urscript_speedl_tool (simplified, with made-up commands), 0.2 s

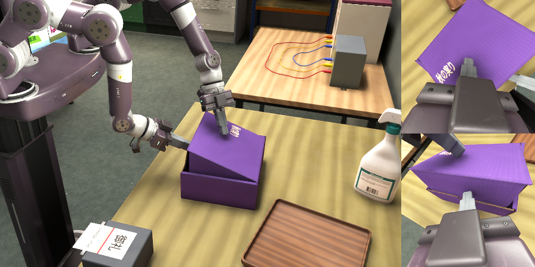R -34 661 1011, 83 52 21, 21 7 -98, 0. L 83 624 1041, 25 88 -41, -93 9 -36, 0. Base. Camera 1659, 1 52 85, 100 -2 0

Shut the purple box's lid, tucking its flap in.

right: speedl(in_tool([-0.013, -0.019, -0.024, 0.00, 0.00, 0.00]), a=5)
right: rq_move(255)
left: speedl(in_tool([-0.027, 0.014, 0.030, 0.00, 0.00, 0.00]), a=5)
left: rq_move(255)
set_base([0.000, 0.000, 0.00])
